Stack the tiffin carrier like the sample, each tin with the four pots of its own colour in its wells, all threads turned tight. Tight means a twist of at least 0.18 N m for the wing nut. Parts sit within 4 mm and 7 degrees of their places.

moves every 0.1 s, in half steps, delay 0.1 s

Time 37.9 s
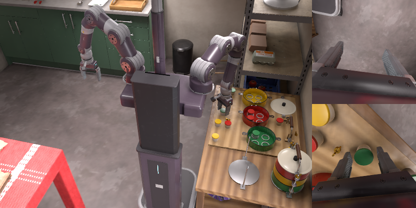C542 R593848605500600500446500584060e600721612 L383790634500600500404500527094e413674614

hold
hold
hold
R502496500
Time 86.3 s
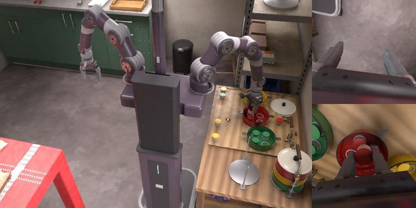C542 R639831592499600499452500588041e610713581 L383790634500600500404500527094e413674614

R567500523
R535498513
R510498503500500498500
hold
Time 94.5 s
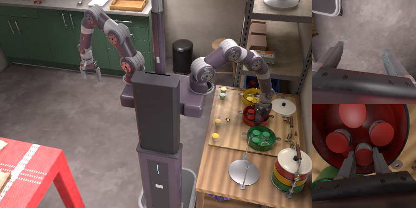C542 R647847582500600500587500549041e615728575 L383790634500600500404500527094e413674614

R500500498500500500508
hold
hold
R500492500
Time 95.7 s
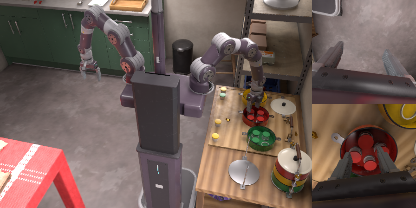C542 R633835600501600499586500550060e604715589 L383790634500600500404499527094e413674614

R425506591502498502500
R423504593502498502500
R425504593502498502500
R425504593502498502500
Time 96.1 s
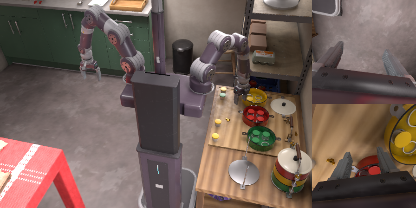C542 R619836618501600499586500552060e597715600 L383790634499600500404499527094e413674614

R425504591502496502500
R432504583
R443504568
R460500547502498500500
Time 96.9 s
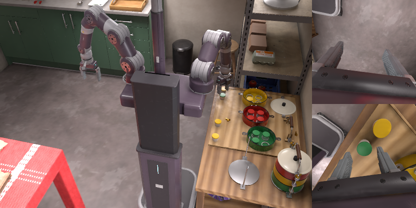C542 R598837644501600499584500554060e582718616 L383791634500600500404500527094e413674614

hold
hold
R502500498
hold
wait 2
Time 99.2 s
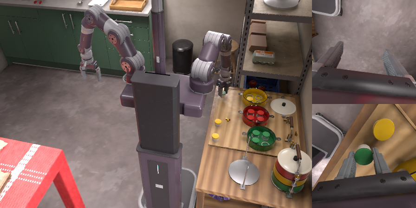C542 R599839643501600500584499554041e583717614 L383791634500600500404500527094e413674614

R543452401
R551484381498502500500
R555500374
R556502372498502500500
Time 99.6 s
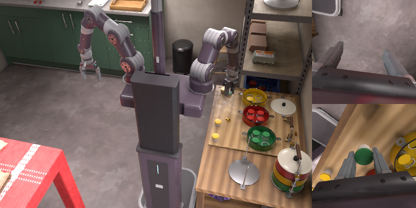C542 R608830622500600501585500553041e591708600 L383791634500600500404500526094e413674614

R556500372498504500500
R554500370
R552500369
R554502372496502498500
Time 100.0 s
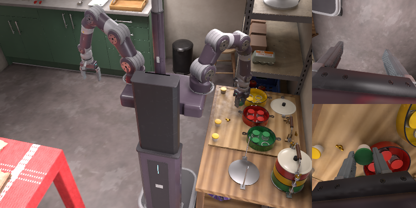C542 R619831595499600501586500552041e601707582 L383790634500600500404500527094e413674614

R553500374
R553500374498502500500
R554500370498502500500
R554500372
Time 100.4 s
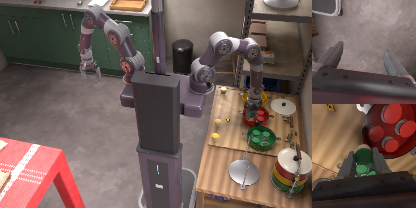C542 R630831568500600501586500551041e608708562 L383790634500600500404500527094e413674614

R551502373496504500500
R549500377
R539500401
R529500428
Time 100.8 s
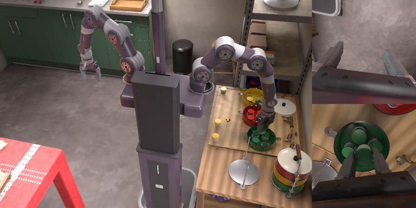C542 R640831542500600501587500549041e611711546 L383790634500600500404500527094e413674614

R515498461
hold
hold
hold
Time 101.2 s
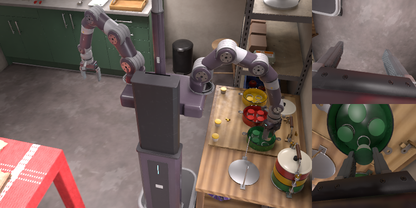C542 R643831535500600500587500549041e611712543 L383790634500600500404499526094e413674614

hold
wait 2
R500500502
hold
hold
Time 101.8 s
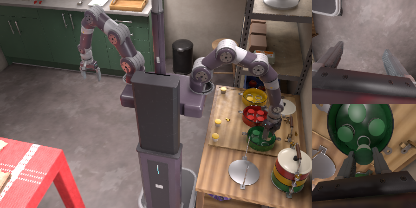C542 R643831536500600500587500549041e611713544 L383790634500600500404499527094e413674614

hold
R498522500
R498546500
R500552500
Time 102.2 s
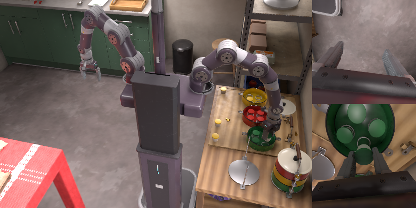C542 R643835536500600500587500549041e612714544 L383790634500600500404500527094e413674614

R502548500
R500542500
R498532500
R498516500
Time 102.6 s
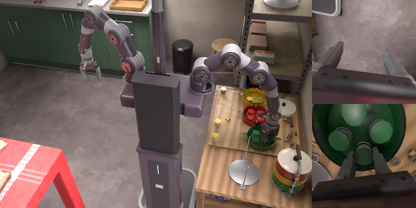C542 R643845536500600500587500549041e614724543 L383790634500600500404499527094e413674614

hold
hold
R500500502500500500510
R500500500500500500508
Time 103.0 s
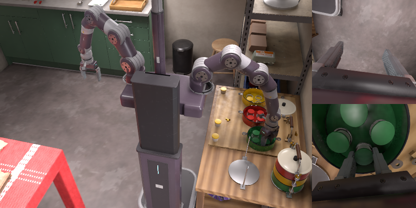C542 R643847536500600500587500549043e614726543 L383790634500600500404500527094e413674614

R500498500
hold
R500494500
R500474500
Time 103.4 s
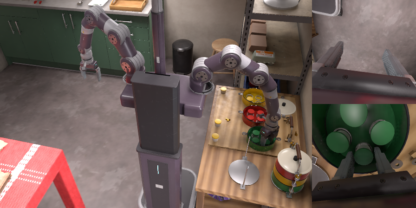C542 R643846536500600500587500549049e614726543 L383790634500600500404499527094e413674614

R498452500500498500500
R490444493500482500500
R483450485500466500475e478456492
R477472480500454502500
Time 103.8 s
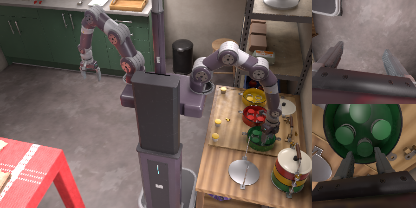C542 R641836534501600500580500560048e611716542 L383790634499600500404499527094e413674614

R476492478500446502500
R474502476500442502500
R476502474500444500500
R478502476498446500500
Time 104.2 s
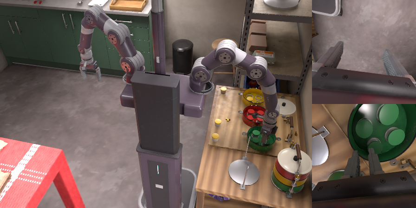C542 R636835530500600500553500585024e609714539 L383790634500600500404499527094e413674614

R479502480498452500500
R487500489500470500500
hold
hold
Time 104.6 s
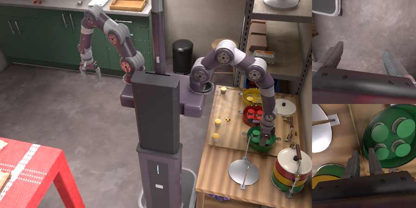C542 R633835526501600500527499596024e607714536 L383790634500600500404500527094e413674614

hold
hold
R500530500
R500560502
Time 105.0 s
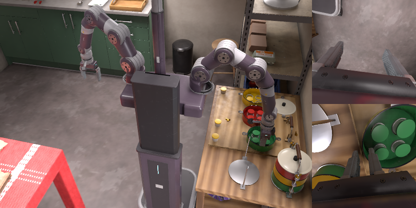C542 R633836526501600500527500596024e607714536 L383790634500600500404500527094e413674614

R500570502
R500562500498500500500
R500536500
hold
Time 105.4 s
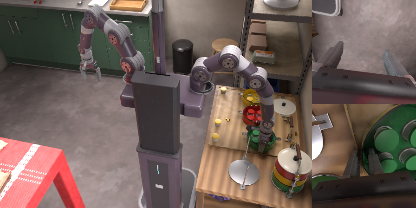C542 R633850526499600500527500596024e610726536 L383790634500600500404499527094e413674614

hold
hold
R498500500500500500476
hold
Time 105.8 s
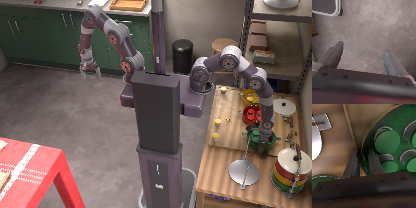C542 R633850526500600500527500596023e610728536 L383790634500600500404500527094e413674614

hold
hold
R500492502
R500466500
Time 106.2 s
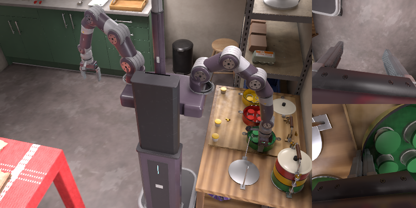C542 R632850526500600500527500596006e610727536 L383790634500600500404499527094e413674614

R502434500
R500408502
R498392502
R500386500
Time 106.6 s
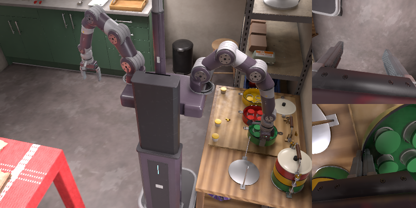C542 R633835526500600499527501596006e608716537 L384790634499600500404499527094e413674614

R498388500
R498388500502498500500
R496394496502494500500
R487414481502480502500
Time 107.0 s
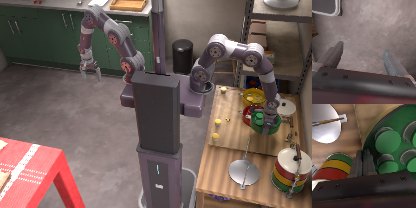C542 R632809526501600499524501597006e599692539 L383790634499600500404499527094e413674614

R478436466502466502500
R475462458500458500500
R475480454500456500500
R473492454500454502500e482500479
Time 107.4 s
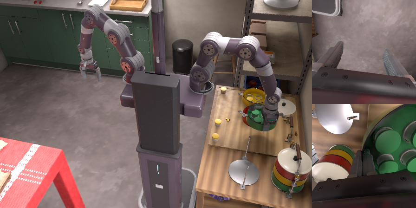C542 R627800518500600499495501600006e593685536 L383790634500600500404499527094e413674614

R473496456500454500500e480504476 Le500500502
R473498456500454500500
R473496454500454500500
R471498456500454502500
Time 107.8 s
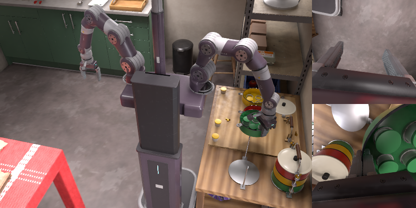C542 R622800509500600499465501594006e589685532 L383790634500600500404499527094e413674614

R473496456500454502500
R473498456502454500500
R473498456502454500500
R473496456500454502500
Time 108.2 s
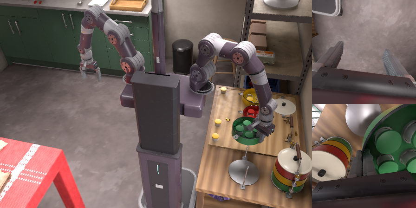C542 R615800498501600500432501573006e585686526 L383790634500600500404499527094e413674614

R471496456500454502500
R471498456500454502500
R473498456500454502500
R475496458500456502500
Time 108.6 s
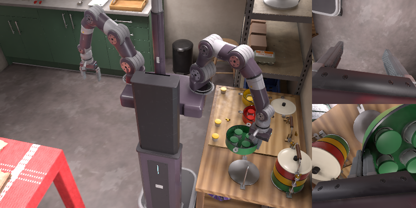C542 R610800490501600500412501548006e583686522 L383790634500600500404500527094e413674614

R477496462500462502500
R486496477500476502500
R494496494
hold
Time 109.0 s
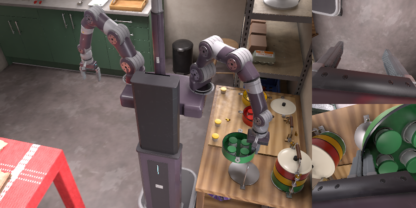C542 R606800483501600500404501527006e580687517 L383790633500600500404500527094e413674614

hold
hold
hold
R527494508502498504500
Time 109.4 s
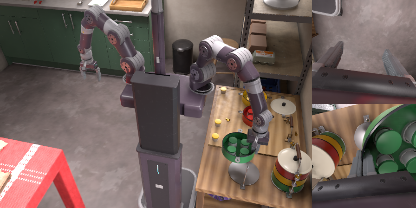C542 R606800483501600500404501527006e580687517 L383790634500600500404500527094e413674614

R555496516504498504500
R567512521
R565530521
R545544515502500500500
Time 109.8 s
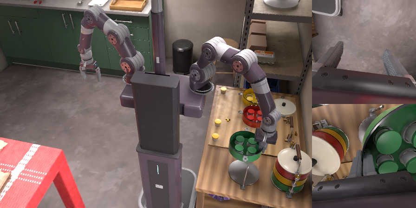C542 R618803487499600501404499527006e589692518 L383790634500600500404500527094e413674614

R522552508
R506552502
R500544502
R498526502
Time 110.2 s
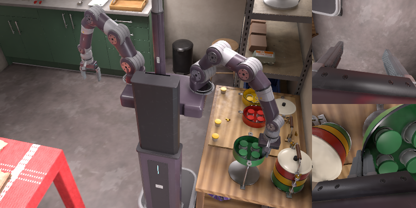C542 R621814487499600502404499527006e593701515 L383790633500600500404500527094e413674614

hold
hold
hold
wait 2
R500496504
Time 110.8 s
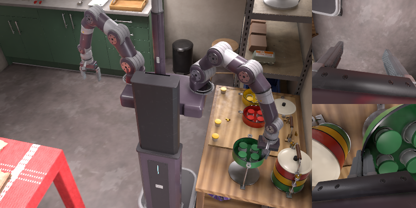C542 R621815487500600502404499527006e593702515 L383790634500600500404499527094e413674614

hold
hold
hold
R498498502
R496500502
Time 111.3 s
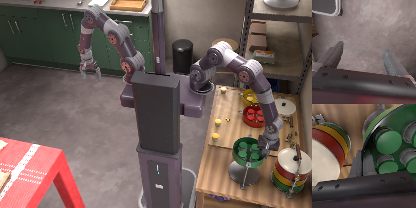C542 R621815487500600502404499527006e593702515 L383790634500600500404499527094e413674614

R496502502
R498504502
R500506500
R500508500
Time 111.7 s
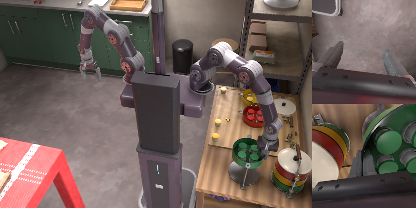C542 R621817487499600502404499527006e593702515 L383790634500600500404499527094e413674614

R500508502
R500506502
R500506502
R500506502
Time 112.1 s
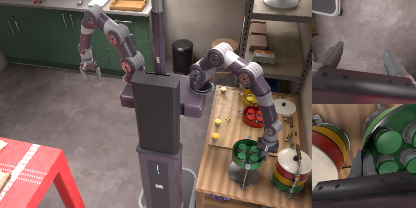C542 R621819487500600502404499527006e594704514 L383790634500600500404499527094e413674614

R498508502
R498508502
R498504502
R500496502500500502500
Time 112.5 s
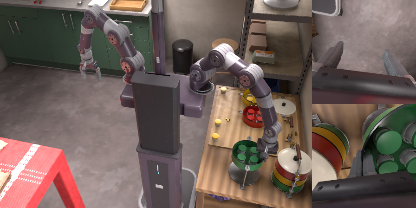C542 R621821487499600503404498527006e594706514 L383790633500600500404499527094e413674614

hold
hold
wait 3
R500496500
R502498500
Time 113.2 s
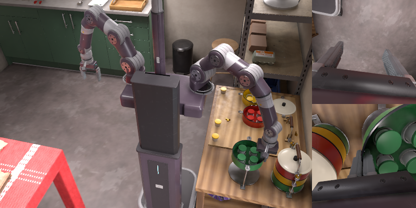C542 R621821487499600503404498527006e594706514 L383790634500600500404499527094e413674614

R502498502
R500498504
R498496506
R496496506
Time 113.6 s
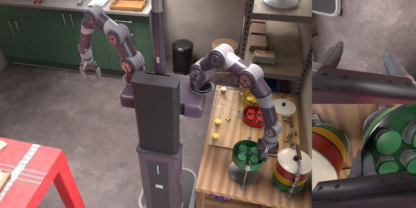C542 R621821487499600502404498527006e594706514 L383790634500600500404499527094e413674614

R496496502
R496498498
hold
R500496498
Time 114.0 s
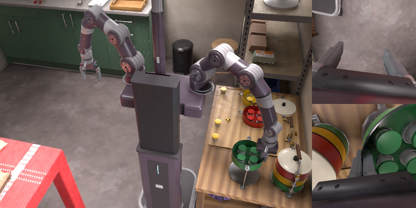C542 R621821487499600503404498527006e594706514 L383790634500600500404499527094e413674614

R502496500
hold
R500498502500498502500
R498498504
